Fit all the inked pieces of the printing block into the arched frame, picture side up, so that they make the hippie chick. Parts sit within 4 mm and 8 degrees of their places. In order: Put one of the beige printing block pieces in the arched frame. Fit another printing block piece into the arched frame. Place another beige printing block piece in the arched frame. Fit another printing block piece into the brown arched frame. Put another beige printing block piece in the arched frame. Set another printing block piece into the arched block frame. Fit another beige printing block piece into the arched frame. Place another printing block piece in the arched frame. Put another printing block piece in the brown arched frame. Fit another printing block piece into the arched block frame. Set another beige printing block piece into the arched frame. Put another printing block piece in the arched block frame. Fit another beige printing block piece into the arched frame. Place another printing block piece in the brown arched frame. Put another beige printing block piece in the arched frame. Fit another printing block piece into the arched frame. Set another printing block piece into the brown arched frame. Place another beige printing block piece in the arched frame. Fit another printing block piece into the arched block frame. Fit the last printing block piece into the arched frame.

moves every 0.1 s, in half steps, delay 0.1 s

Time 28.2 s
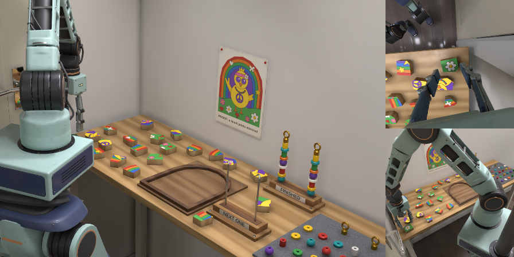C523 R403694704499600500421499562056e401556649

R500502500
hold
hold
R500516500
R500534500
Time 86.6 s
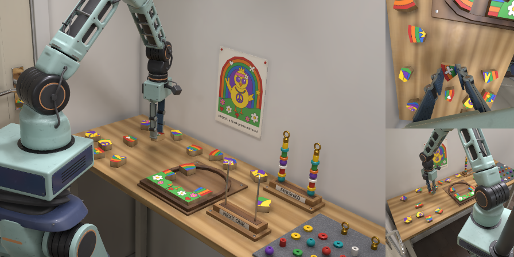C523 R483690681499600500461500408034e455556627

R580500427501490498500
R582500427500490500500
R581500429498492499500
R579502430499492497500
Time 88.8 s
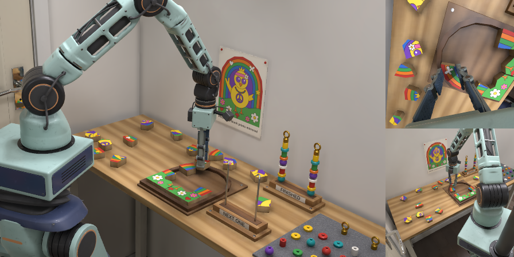C523 R517699650500600501476501403034e473564610

R498512506
R497506503
R497502501
R500502500
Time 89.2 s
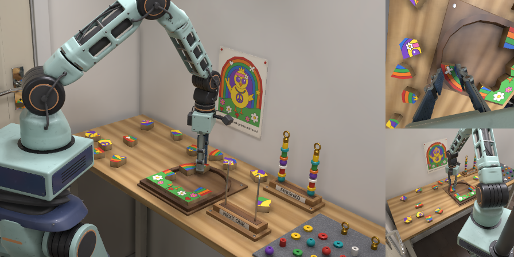C523 R517702651500600501477501403034e475566611

hold
R500500500
hold
R500500500500500500510
R500500500500500500507
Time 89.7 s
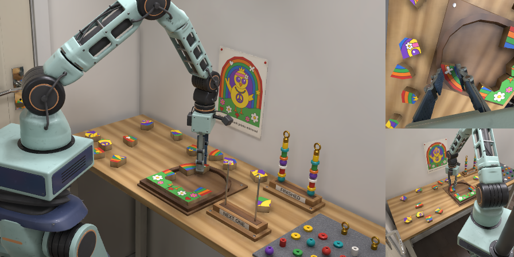C523 R517702651500600501477501403034e475566611

hold
hold
R500496500e494498506
R500480500
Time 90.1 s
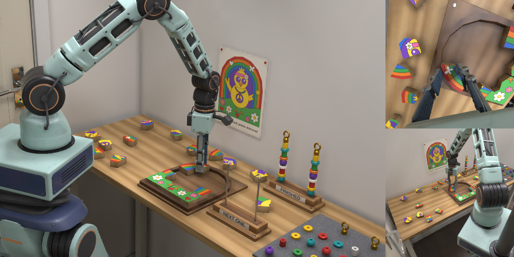C523 R517702651500600501477501403041e475566611

R499464504498500499516
R498456518498504499500
R496458541500510500500
R490470566499516502500
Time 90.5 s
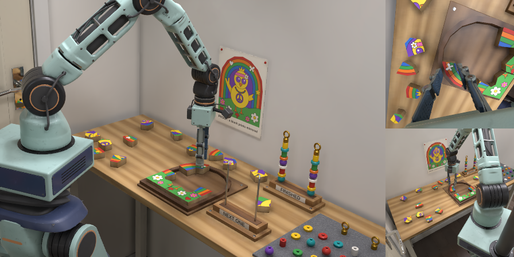C523 R517696653501600500475500403041e471563612

R488482584500520500500
R487494594500522500500
R488500593500522500500
R489506582502522501500
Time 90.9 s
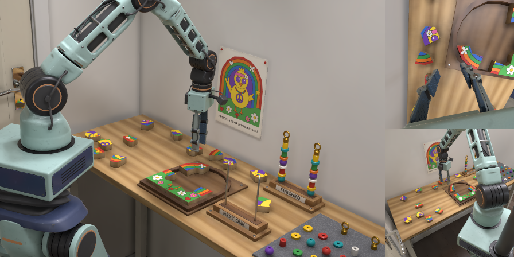C523 R514691670500600500462500407057e468564621

R489508574502522501500
R491510556501518498500
R493512542501514498500
R498512525503510499500
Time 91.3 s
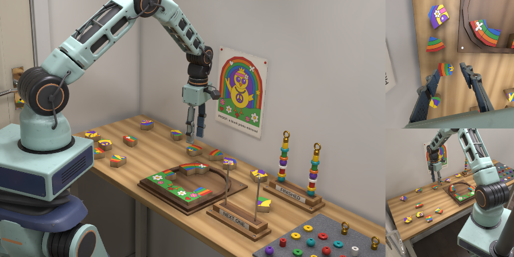C523 R511693687500600500447500415057e467570633

R499510510502508501500
R501504504
R499502502
hold
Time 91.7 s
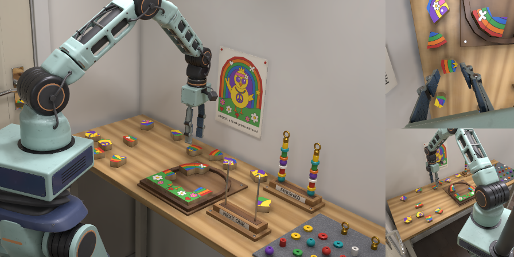C523 R511695689500600501443501418057e468572634

hold
R501516498
R499532497
R499540497
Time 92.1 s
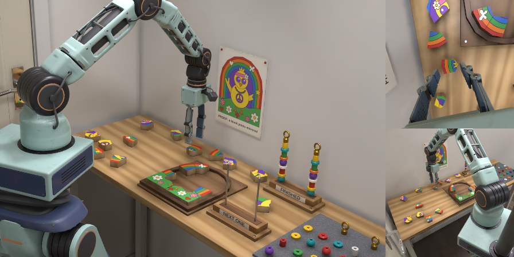C523 R511696689500600501443501418057e468572634

R500534500
R500526500
R500516500
hold
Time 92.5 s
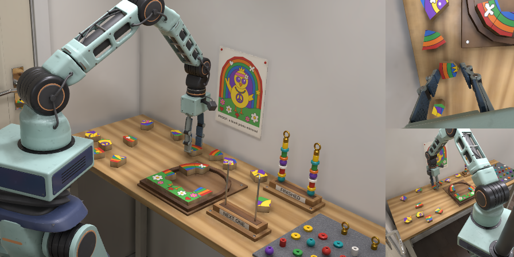C523 R511704689500600501443501418057e470576636

R500502500
hold
hold
R500500500498500499488
hold
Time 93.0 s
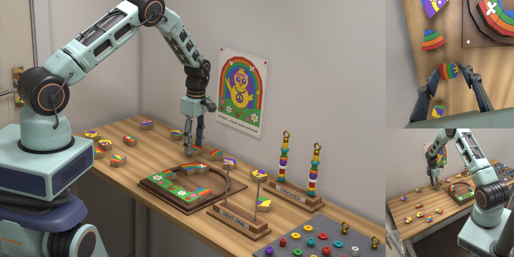C523 R511704689500600501443501418057e470577636

hold
hold
R501490498
R500472500500500500495
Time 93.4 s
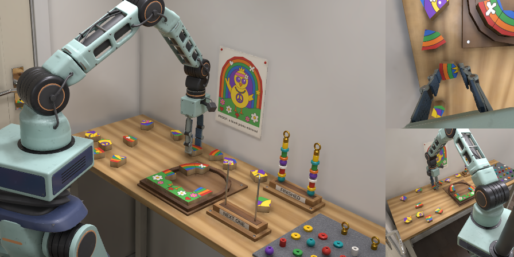C523 R511704689500600500443500418049e470576636

R502454494
R506448481
R511452457499500502500
R519462435
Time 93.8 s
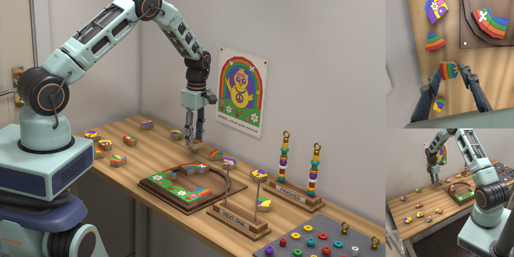C523 R511696687501600500443501418048e468571633

R524476417
R526488410500502500500
R527496408
R526500412
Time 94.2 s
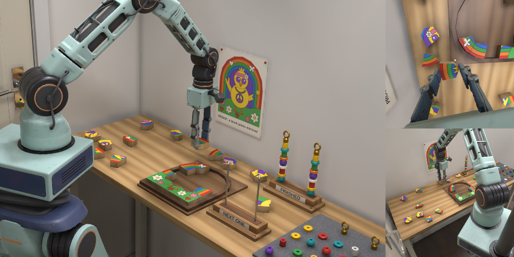C523 R517690668500600501442501418048e469563619

R524504417
R522508423500502500500
R517512438
R514516454
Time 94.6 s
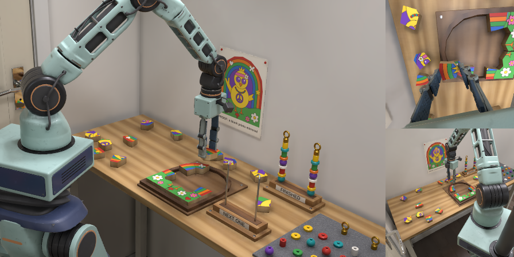C523 R522691652500600501442501419048e470562612

R509518471
R504514487
R501508496
R500504500
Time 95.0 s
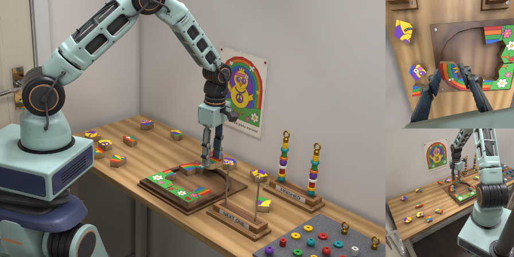C523 R524694645500600501442501419048e472563609

hold
R500500500
hold
R500502500500502500500
R500506500
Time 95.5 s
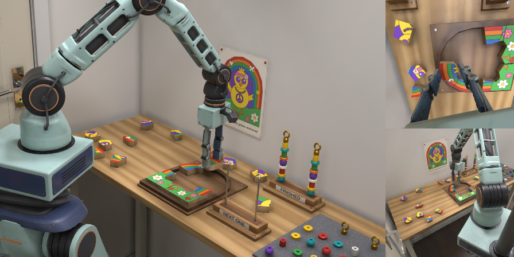C523 R524695645500600501441501419048e472563610

R500510500500502500500
R500516500
R500522500
R500524500
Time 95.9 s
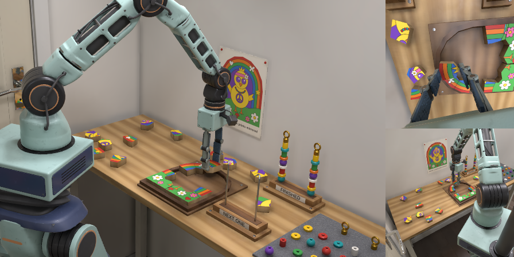C523 R524698645500600501440500420048e473564610

R502522501
R501516503
R501510504
R501504503
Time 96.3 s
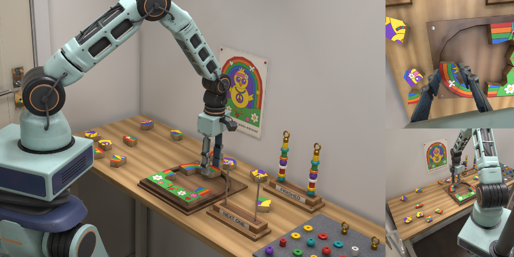C523 R524702646500600501440501420048e475567611

hold
hold
hold
R499500502500500500510
R499500502500500500507
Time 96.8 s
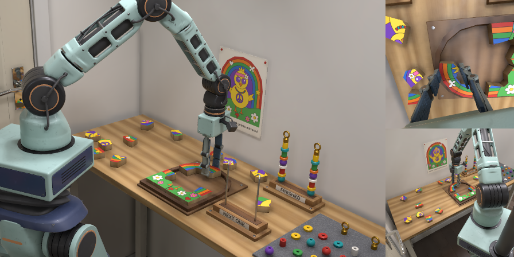C523 R524702646500600501441500420048e476567612

hold
hold
R501490498
R501472498
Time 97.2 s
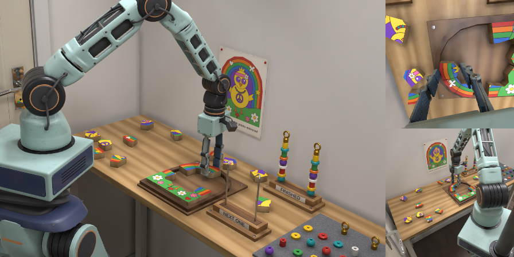C523 R524702646500600501441500420056e476567612

R492458506500512500488
R477456520500530500500
R459464537500554500500
R440478550500574500500
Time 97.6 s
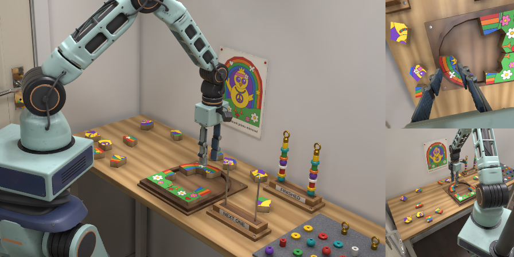C523 R521694649500600501428501430044e471562612

R431488558499586502500
R428494563499590502500
R428498563500590500500
R428500561500588500500
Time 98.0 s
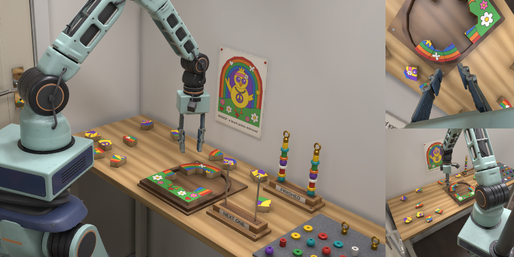C523 R506691661500600501401500487044e460557623

R428500563500590500500
R428500561499590502500
R426500563499590502500
R428500561500590500500
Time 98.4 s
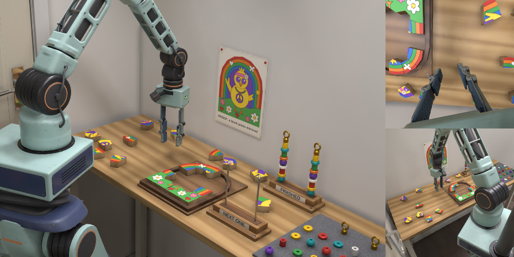C523 R488691677500600501420500560044e444556637

R428502561500590500500
R428502563500590500500
R428502561500590500500
R428500563502590501500
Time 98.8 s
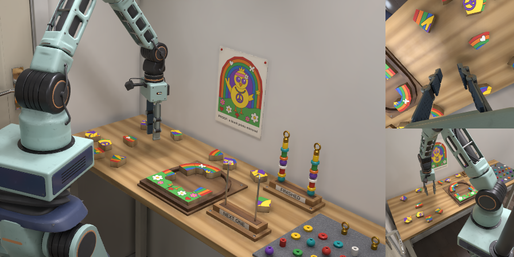C523 R471691690500600500476500597044e429557647

R434504557502588501500
R439506552500590500500
R449508543499584502500
R461510532500574500500
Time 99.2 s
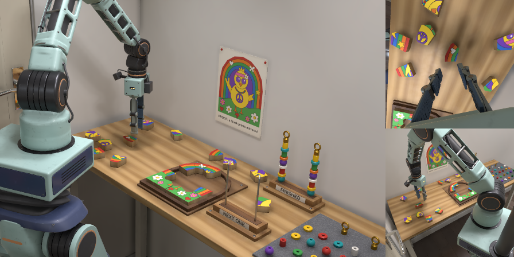C523 R459692701500600500532500595044e419560653

R474512521500558500500
R486512512502538501500
R496508505502520501500
R499502502500508500500
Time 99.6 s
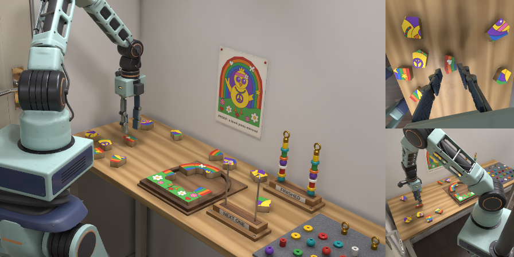C523 R454695705500600500566500575044e412564657

hold
hold
hold
R500518500502498501500
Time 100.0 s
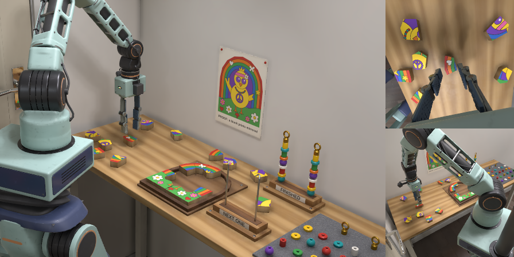C523 R454695705500600500567500574044e411564658

R500534500
R500538500
R500534500
R500526500
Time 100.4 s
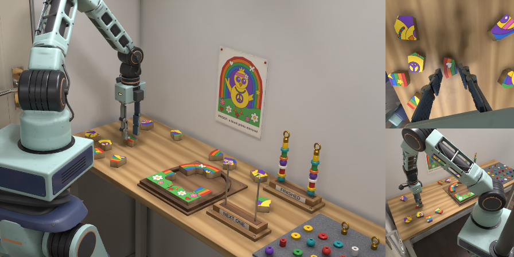C523 R454702705499600501566500575044e414568661

R500516500
R500506500
hold
hold
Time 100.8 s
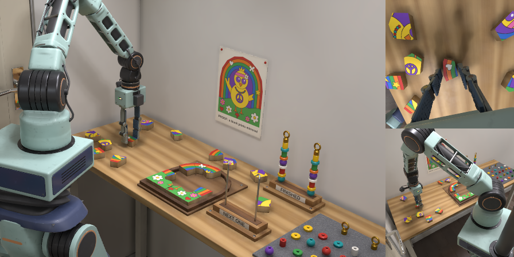C523 R454704705499600501566500575044e414569662

R500500500500500500488
hold
hold
hold
R500498500
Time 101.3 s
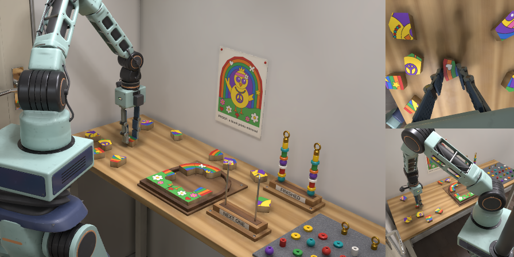C523 R454704705499600501566500575035e414569662

R500482500501500498495
R501462498501496498500
R513446485500480500500
R533442468499460502500
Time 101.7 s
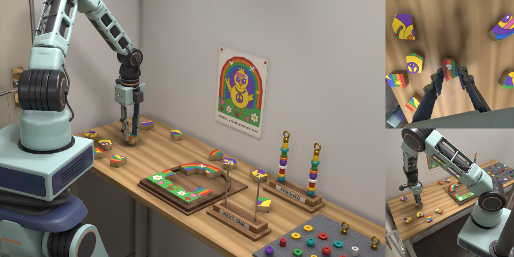C523 R454699704500600501564499577035e413564658

R561454446499440502500
R580472427498426499500
R591488418498418499500
R591496418498416499500e573484460
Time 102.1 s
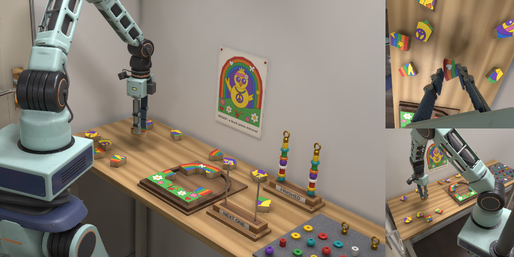C523 R469690692500600501522499598035e427557647

R593500418500414500500e573490460
R591500418500416500500
R592500416498416499500
R591500418498416499500
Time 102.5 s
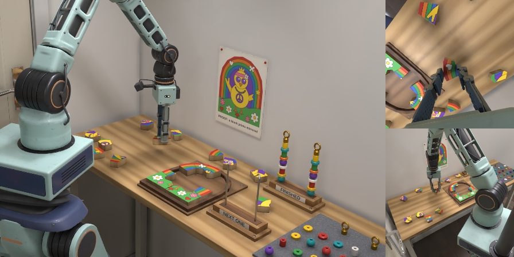C523 R489690674500600501459499591035e443555638

R593500418500414500500
R591500418501416498500
R591500418501416498500
R590500420501416498500
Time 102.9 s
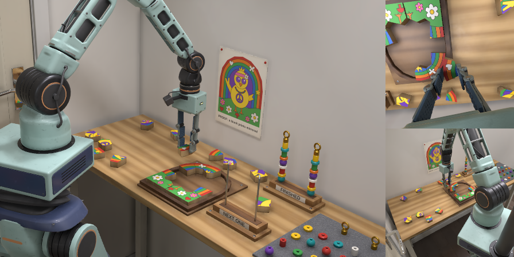C523 R507690658500600501417500556035e454556629

R582504425500416500500
R570508436498416499500
R555514452499426497500
R540518466501438498500
